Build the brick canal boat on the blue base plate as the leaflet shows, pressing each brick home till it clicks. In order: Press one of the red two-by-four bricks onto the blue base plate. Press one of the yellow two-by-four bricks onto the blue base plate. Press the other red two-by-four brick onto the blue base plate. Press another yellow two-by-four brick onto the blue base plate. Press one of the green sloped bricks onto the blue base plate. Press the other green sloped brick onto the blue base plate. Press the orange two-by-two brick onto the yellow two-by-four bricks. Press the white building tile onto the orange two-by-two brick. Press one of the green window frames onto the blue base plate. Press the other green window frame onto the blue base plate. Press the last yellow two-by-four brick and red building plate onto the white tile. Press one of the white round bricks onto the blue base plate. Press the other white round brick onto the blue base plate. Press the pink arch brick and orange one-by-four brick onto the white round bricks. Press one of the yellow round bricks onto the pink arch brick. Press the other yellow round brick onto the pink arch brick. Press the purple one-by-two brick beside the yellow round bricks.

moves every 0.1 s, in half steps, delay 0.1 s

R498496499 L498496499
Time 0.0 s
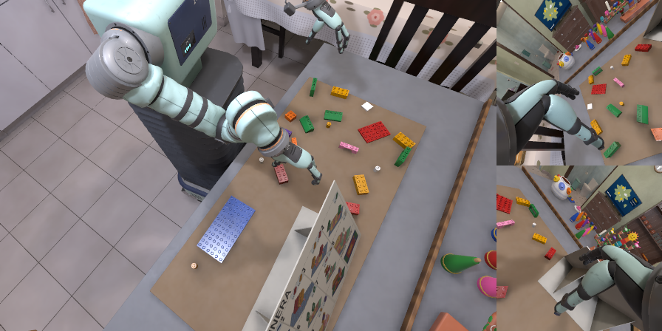C564 R521639310500600500592500460081t513490603i518589604m503590605e476653353 L549632406500600500408500540081t513510603i518411604m503410605e545604486

R502494501
R520484509499496497500
R549468524498488495500e510488467 L496498500
R574454539498482495500e516480448
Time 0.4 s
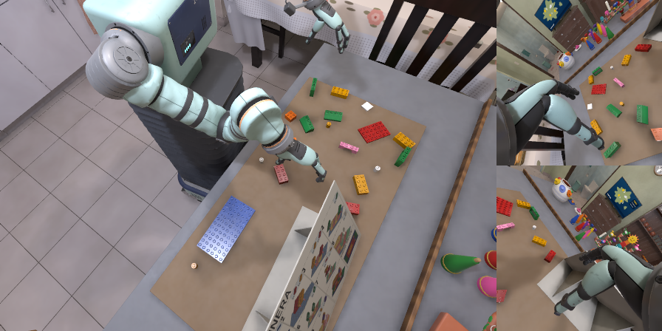C564 R527635312501600499593498464081t513490603i518589604m503590605e478652350 L549632406500600500408500540081t513510603i518411604m503410605e545604486

R593450556501478498500e524466434
R600454570503478503500e528450421
R592472573504484515500e529436408
R575496559505498528500e526420400
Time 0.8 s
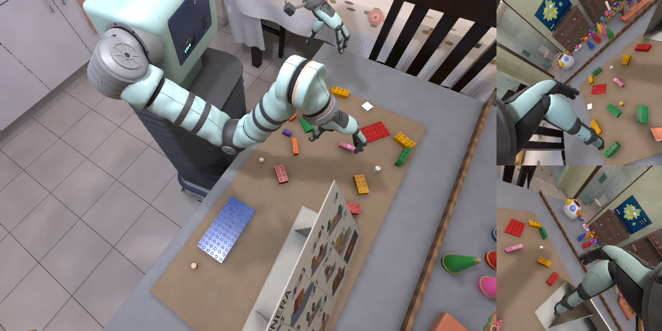C564 R548627327496600500597504478081t513490603i518589604m503590605e484641335 L549632406500600500408500540081t513510603i518411604m503410605e545604486

R552522521506520540500e519404397
R527538468506546546500e508392401
R498540410506574546500e497384407
R474524355506600540500e483380414
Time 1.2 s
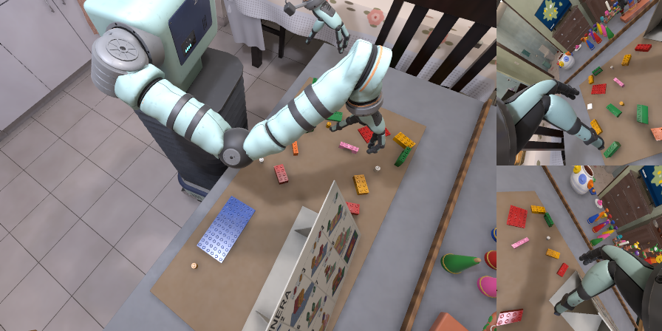C564 R555635322464593510578536449081t513490603i518589604m503590605e487618313 L549632406500600500408500540081t513510603i518411604m503410605e545604486

R450498314505620528500e470384424 L496496498
R428470296502632516500e459390434
R411446299501632503500e453398442
R402432315501624494500e451414457
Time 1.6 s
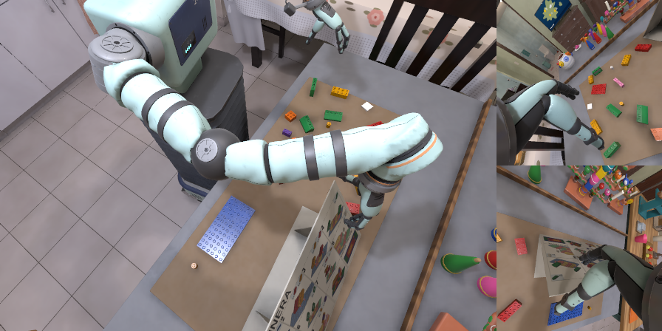C564 R541630280479586546499546411081t513490603i518589604m503590605e478593298 L549632406500600500408500540081t513510603i518411604m503410605e545604486

R401430343499610488500e454432466
R410436377497590488500e458448477
R428450416498566490500e472464485
R455468454499540493500
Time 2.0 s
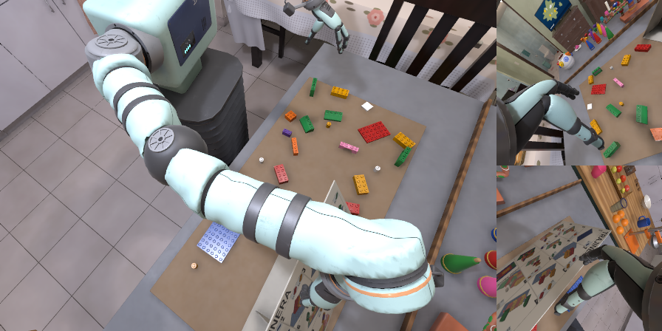C564 R524617251521586546445549433081t513490603i518589604m503590605e468581292 L549632406500600500408500540081t513510603i518411604m503410605e545604486

R481486483499516497500
hold
hold
hold
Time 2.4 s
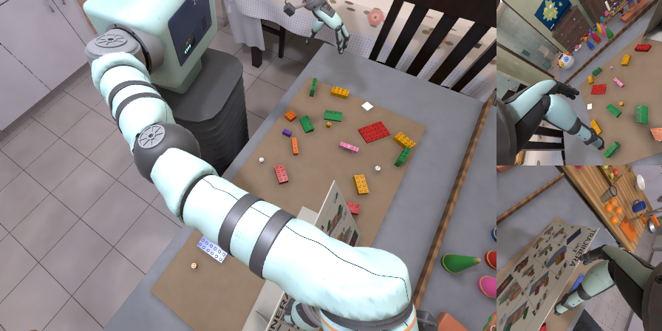C564 R522616249525586544441550437081t513490603i518589604m503590605e467580292 L549632406500600500408500540081t513510603i518411604m503410605e545604486

hold
R496496505
R499496508500496500500
R509496519498488504500
R520500533498480505500
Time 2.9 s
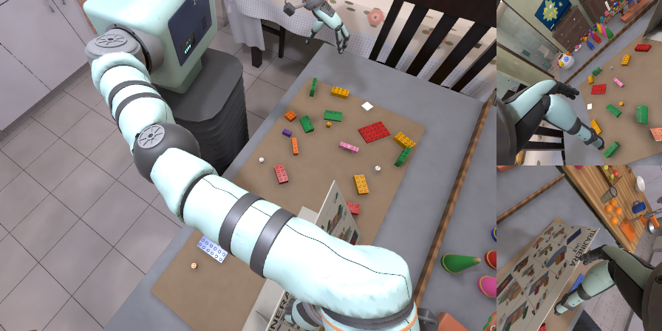C564 R522616249523586545442549435081t513490603i518589604m503590605e468580292 L549632406500600500408500540081t513510603i518411604m503410605e545604486

R531502549497472507500
R540506559496466509500
R543508561496464509500
R544512559496464509500
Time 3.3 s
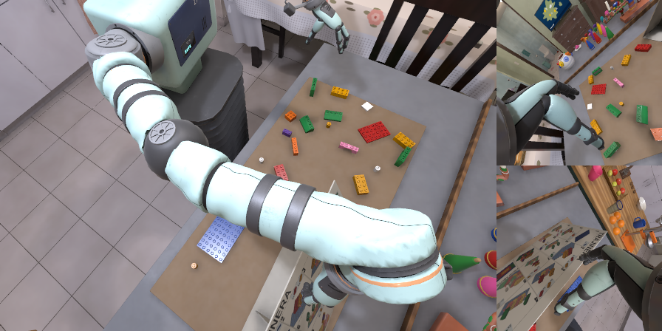C564 R530617259508589546455544422081t513490603i518589604m503590605e473581295 L549632406500600500408500540081t513510603i518411604m503410605e545604486

R543516556496464509500
R544520554494464508500
R543522552492464508500
R540524548493464506500
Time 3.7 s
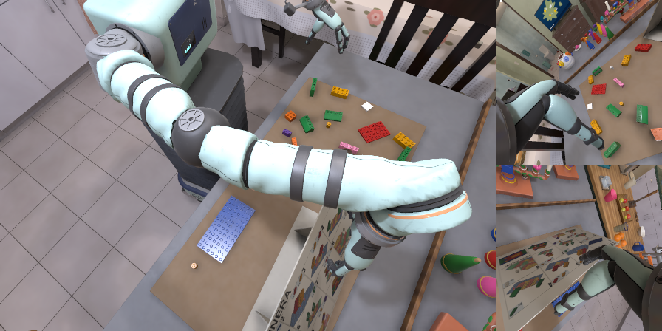C564 R540622271489590542476538411081t513490603i518589604m503590605e482584303 L549632406500600500408500540081t513510603i518411604m503410605e545604486

R538528547493466506500
R539530546493466506500
R537532545491464505500
R534534541491464505500
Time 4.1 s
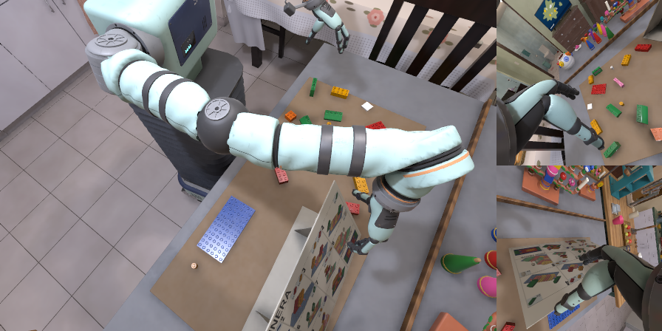C564 R549629280474591532499533405081t513490603i518589604m503590605e488588310 L549632406500600500408500540081t513510603i518411604m503410605e545604486

R532536540491464505500
R531536540489464504500
R530540537490464502500
R529544534490466502500
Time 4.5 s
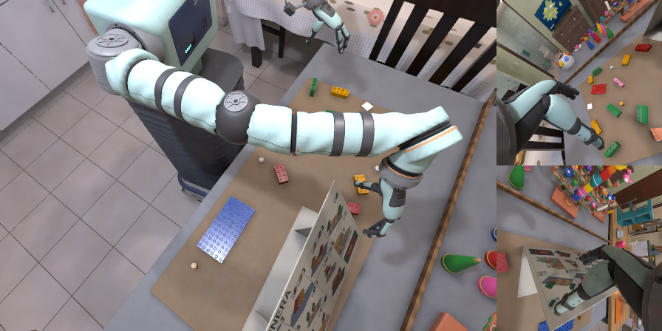C564 R557637289463592516525526407081t513490603i518589604m503590605e493593316 L549632406500600500408500540081t513510603i518411604m503410605e545604486

R527544534491466500500
R525546533491464500500
R521550531489464500500
R519550530489464500500
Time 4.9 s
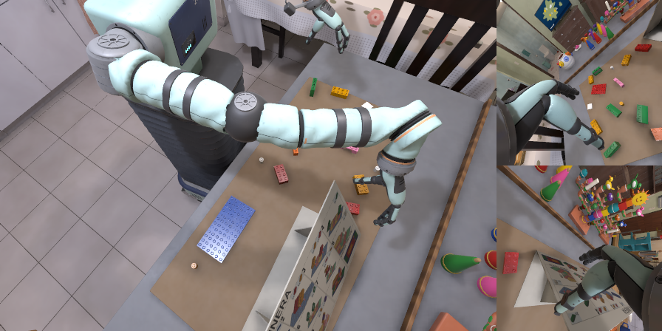C564 R564648295460592499549520415081t513490603i518589604m503590605e494599319 L549632406500600500408500540081t513510603i518411604m503410605e545604486

R517552527490464498500
R514556523490464498500e497524501
R510558522490464498500
R508558521491466496500
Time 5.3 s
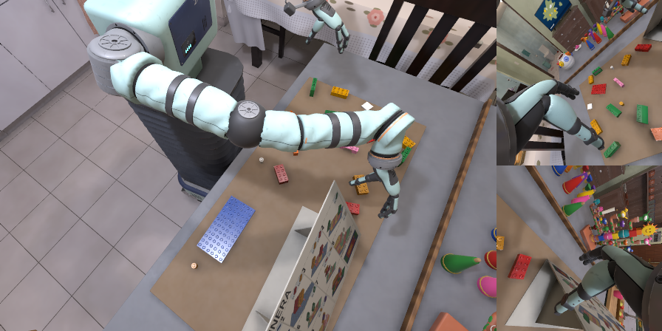C564 R568661300463591480570513430081t513490603i518589604m503590605e494604319 L549632406500600500408500540081t513510603i518411604m503410605e545604486

R506562520491466496500
R503564519491464496500
R499566517492464494500
R495566515492464494500
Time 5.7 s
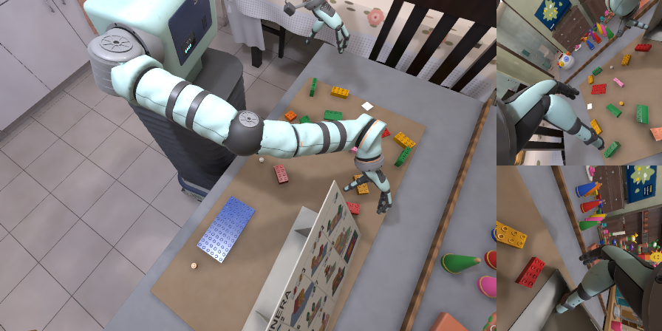C564 R570676304473589464587507451081t513490603i518589604m503590605e491612317 L549632406500600500408500540081t513510603i518411604m503410605e545604486

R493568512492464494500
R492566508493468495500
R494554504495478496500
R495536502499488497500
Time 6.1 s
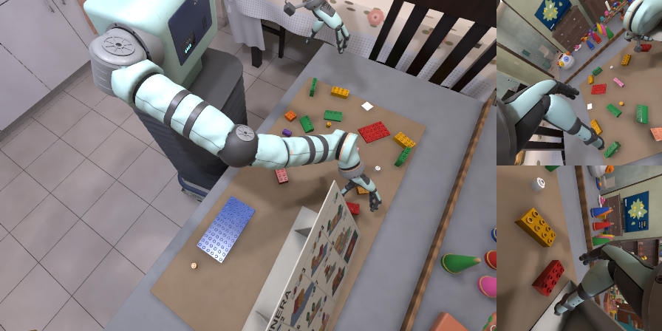C564 R570691306486588454597502474081t513490603i518589604m503590605e488619316 L549632406500600500408500540081t513510603i518411604m503410605e545604486

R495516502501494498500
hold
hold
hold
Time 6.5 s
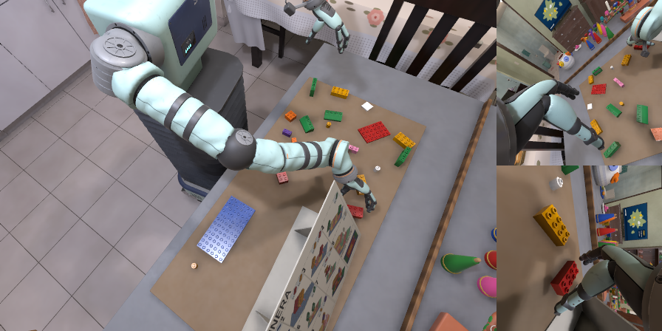C564 R570695306489588453598500478081t513490603i518589604m503590605e487621316 L549632406500600500408500540081t513510603i518411604m503410605e545604486

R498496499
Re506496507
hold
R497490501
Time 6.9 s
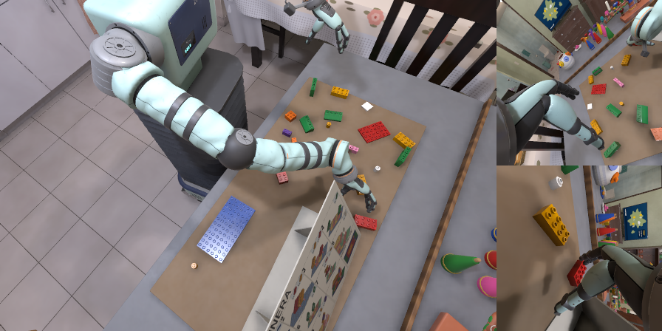C564 R570694306489588453598500478081t513490603i518589604m503590605e488620316 L549632406500600500408500540081t513510603i518411604m503410605e545604486

R493474501505502498500
R488460503513506495500
R474464510523510493500
R460472515529512493500
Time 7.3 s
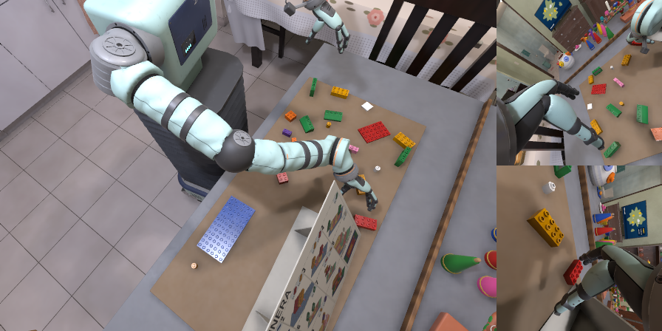C564 R569689307490591460597499475081t513490603i518589604m503590605e484616309 L549632406500600500408500540081t513510603i518411604m503410605e545604486

R456478516534512493500
R455482517534512491500
R453482518533514488500e457488455
R456482516529512489500
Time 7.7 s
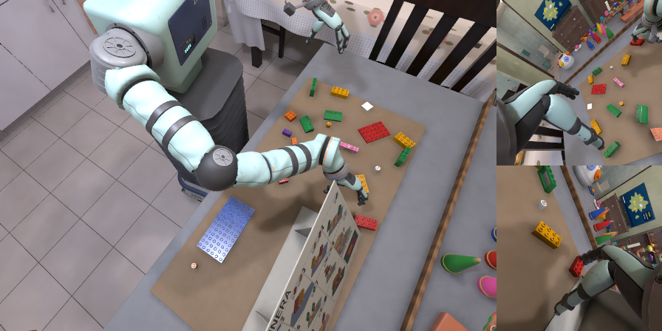C564 R560685312494599484594500466081t513490603i518589604m503590605e475613298 L549632406500600500408500540081t513510603i518411604m503410605e545604486

R465490511524510491500
R477496507518508495500
R489498504510504498500
R497498503
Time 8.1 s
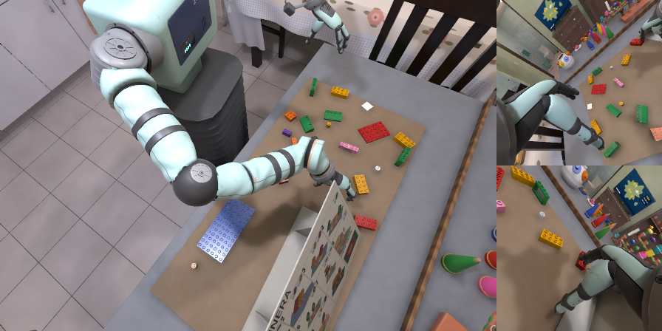C564 R553684314500600499592500460081t513490603i518589604m503590605e469613293 L549632406500600500408500540081t513510603i518411604m503410605e545604486

hold
hold
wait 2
R497496501
R496494500
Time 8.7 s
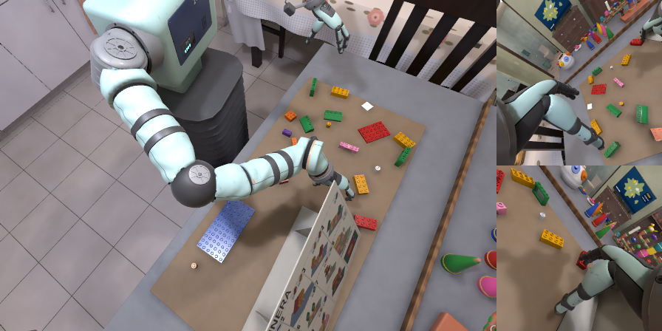C564 R553684315500600500592500460081t513490603i518589604m503590605e469613293 L549632406500600500408500540081t513510603i518411604m503410605e545604486

hold
R497496501
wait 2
R499496502 L497496501
Re503502499 Le503500499
R497494501e502504495 Le505502498
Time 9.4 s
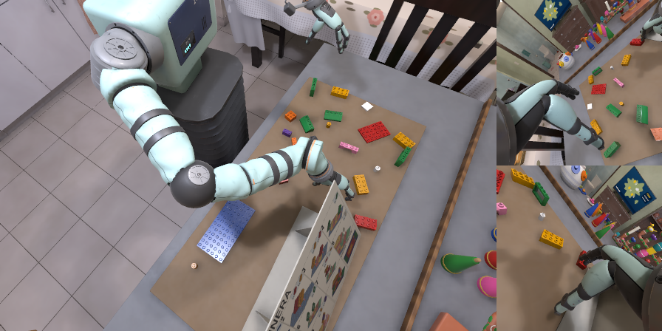C564 R553684315500600500592500460081t513490603i518589604m503590605e469613293 L549632406500600500408500540081t513510603i518411604m503410605e545604486

Re503508493 L497496501e506504496
Re501510492 Le508502497
Re502512490 Le509504495
Re503514488 Le511504494
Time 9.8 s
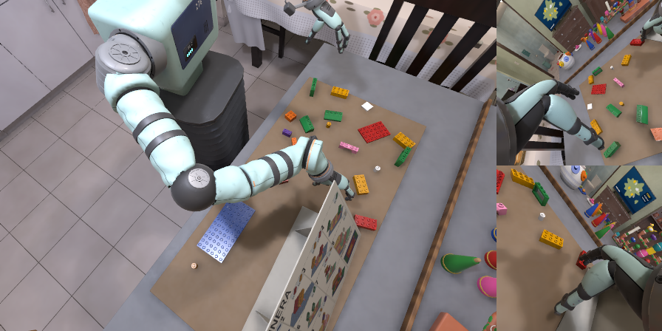C564 R553683315500600500592500460081t513490603i518589604m503590605e469615291 L549632406500600500408500540081t513510603i518411604m503410605e547605486

Re504516486 L497494501e511504494
Re504518486 Le511504494
Re504518486 Le511506494
Re504518486 Le511506494
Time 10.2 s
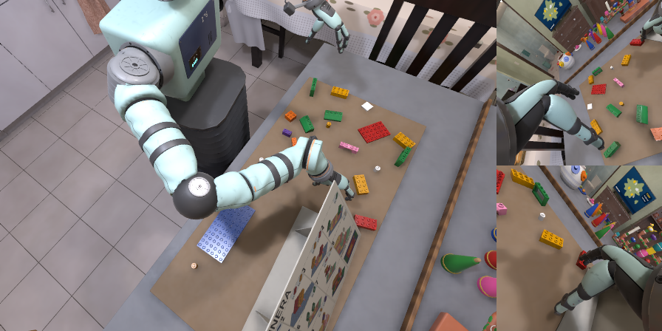C564 R553683315500600500592500460081t513490603i518589604m503590605e469617288 L549632406500600500408500540081t513510603i518411604m503410605e549605485

Re506520487 Le511506494
Re506520487 Le510508493
Re506520487 Le510508493
Re506522487 Le510510493
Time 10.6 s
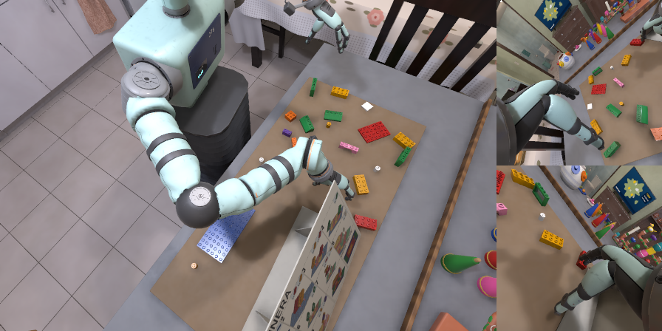C564 R553683315500600500592500460081t513490603i518589604m503590605e470623284 L549631406500600500408500540081t513510603i518411604m503410605e551606484

Re506524487 Le510512493
Re507524488 Le508512492
Re507522488 L497498501e508514492
Re508520491 Le508514492
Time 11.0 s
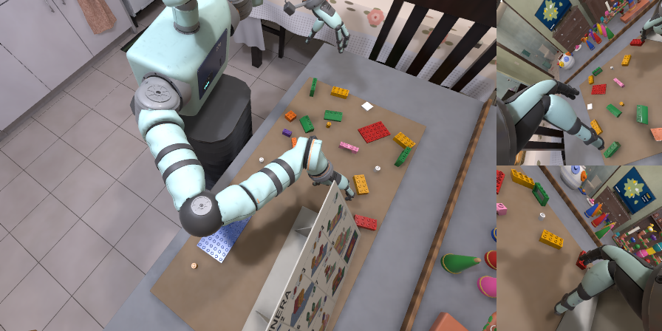C564 R553683315500600500592500460081t513490603i518589604m503590605e470627281 L549632406500600500408500540081t513510603i518411604m503410605e553609483

R499498502e507518494 Le505512493
Re506516496 L497498501e505510493
Re505512498 Le504510495
R497500501e505512498 Le504512495
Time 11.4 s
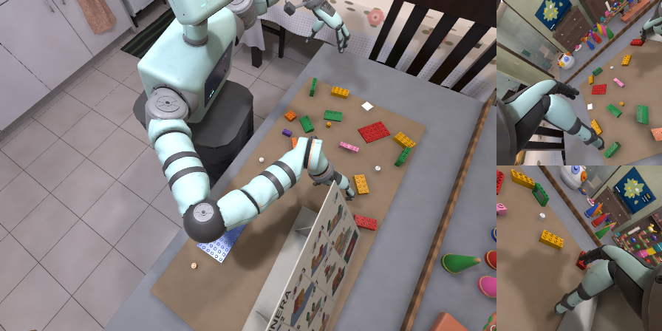C564 R553683315500600500592500460081t513490603i518589604m503590605e471630280 L549632406500600500408500540081t513510603i518411604m503410605e553610482

hold
hold
hold
hold
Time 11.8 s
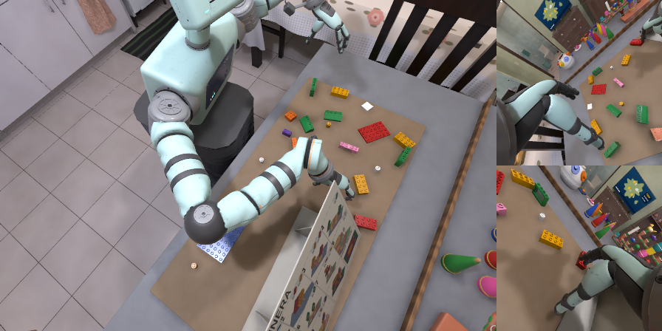C564 R553683315500600500592500460081t513490603i518589604m503590605e471631280 L549632406500600500408500540081t513510603i518411604m503410605e553610482

hold
hold
R498496504497498501500
R497480516490490502500e515502506
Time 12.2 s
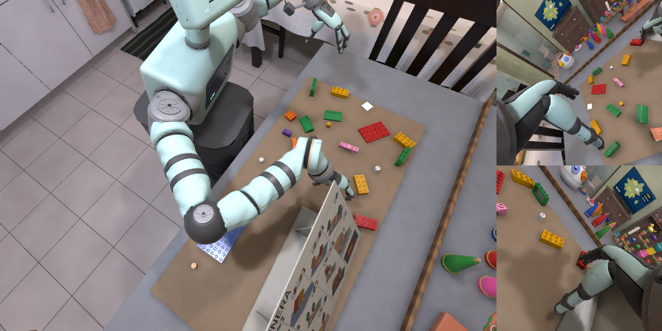C564 R553683315500600499592500460081t513490603i518589604m503590605e471631280 L549632406500600500408500540081t513510603i518411604m503410605e553610482

R497450538477478503500e530500516
R494420559463466505500e544492524
R489400565452458505500e551490529
R485398559449458502500e548492530
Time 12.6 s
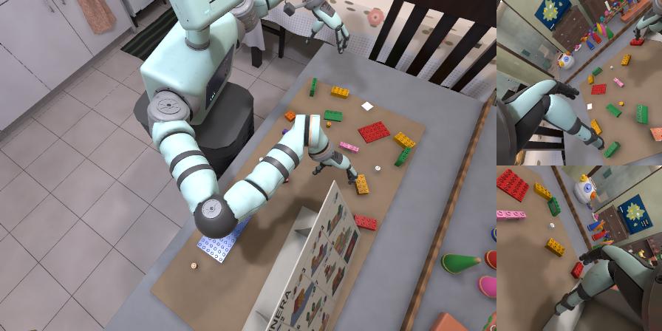C564 R552668325500596473599495484081t513490603i518589604m503590605e479629284 L549632406500600500408500540081t513510603i518411604m503410605e553610481

R485416544459468499500e537494525
R490450524477482498500e521498516
R495482507491492500500
hold
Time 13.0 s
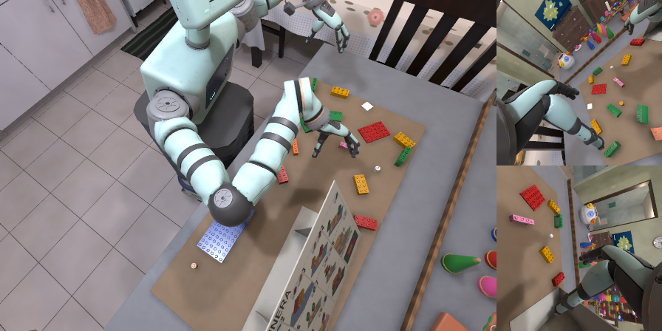C564 R550655330506589455600494502081t513490603i518589604m503590605e484627287 L549632406500600500408500540081t513510603i518411604m503410605e553610482

hold
hold
R510514487497504501500
R524532471496508500500
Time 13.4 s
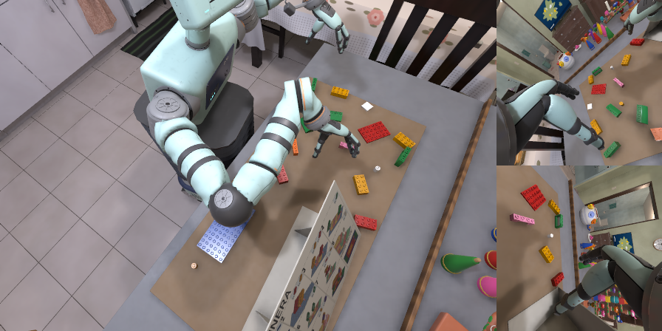C564 R552657329505589454600494500081t513490603i518589604m503590605e484628287 L549632406500600500408500540081t513510603i518411604m503410605e553610482

R534546458495512502500
R539550451494512504500
R541552450494512504500
R541554452495512502500
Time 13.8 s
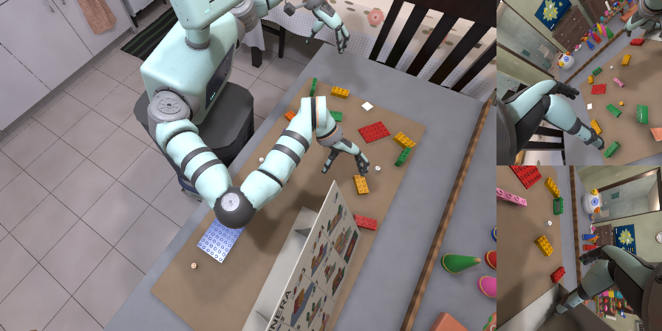C564 R559667320499587451600497493081t513490603i518589604m503590605e486634288 L549632406500600500408500540081t513510603i518411604m503410605e553610482

R541554452493512501500
R540552450493512501500
R540552450493512501500
R541552450493512501500
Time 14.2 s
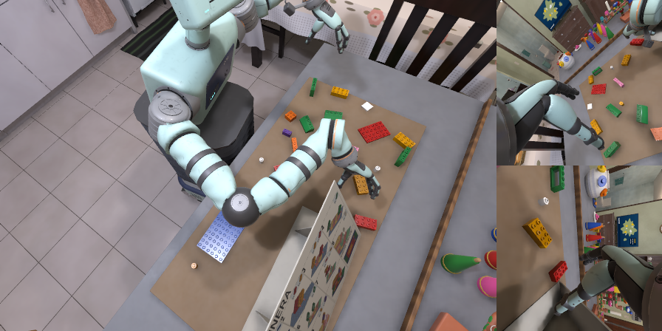C564 R569680307491584447598499482081t513490603i518589604m503590605e489643291 L549632406500600500408500540081t513510603i518411604m503410605e553610482

R541554450494512504500
R541552452495512502500
R533544460494510499500
R524532469494506499500
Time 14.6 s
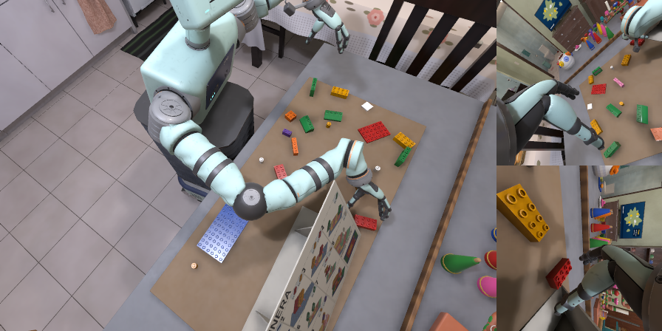C564 R577691298485582445597500474081t513490603i518589604m503590605e493648295 L549632406500600500408500540081t513510603i518411604m503410605e553610482

R513516481
R502502495500500500500
hold
hold
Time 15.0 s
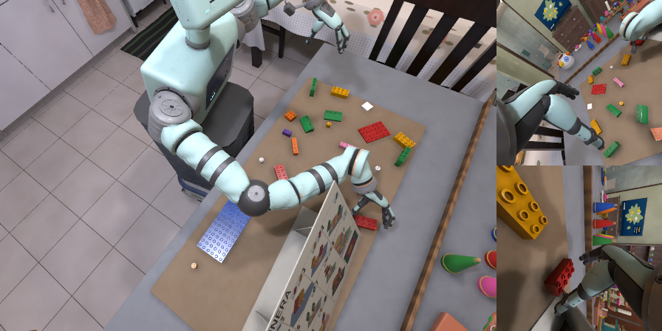C564 R580694295483581444596500472081t513490603i518589604m503590605e495650298 L549632406500600500408500540081t513510603i518411604m503410605e553610482

R497496501498502499500
R498496504
hold
R497496501501500498500
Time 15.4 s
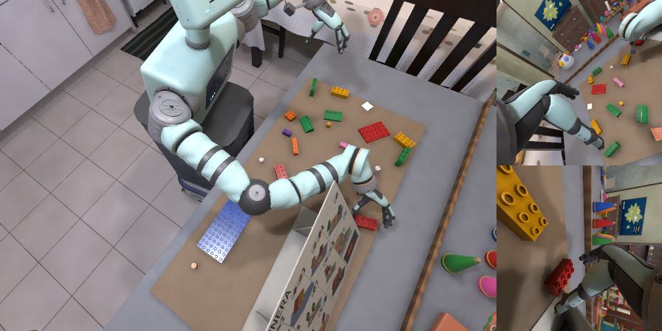C564 R580694295483580443596500471081t513490603i518589604m503590605e496650299 L549632406500600500408500540081t513510603i518411604m503410605e553610482

hold
hold
hold
R496498498501500503500
hold
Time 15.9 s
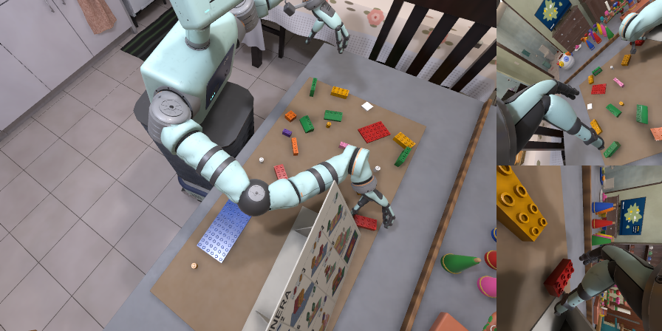C564 R580694295483581444596500471081t513490603i518589604m503590605e496650299 L549632406500600500408500540081t513510603i518411604m503410605e553610482

hold
hold
R497496501501498498500
R499496502499498497500
R497496501
